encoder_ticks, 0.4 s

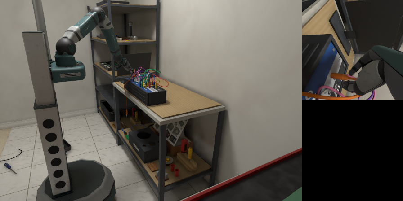R joints -32 48 108 -32 -53, 602 318 945, 64 -17 -75, 32 95 6, 8, tips 15 31 125, 15 63 125, 6 44 74. Torso joints 734. Base. Camera -3 -1337 1339, 40 85 -35, 90 -43 0
1684,2597,3279,1686,1447,8,15,31,125,15,63,125,6,44,74,734,0,0,2048

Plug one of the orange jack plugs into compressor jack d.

1683,2575,3292,1695,1448,1,15,38,125,16,56,126,6,44,74,734,0,0,2048
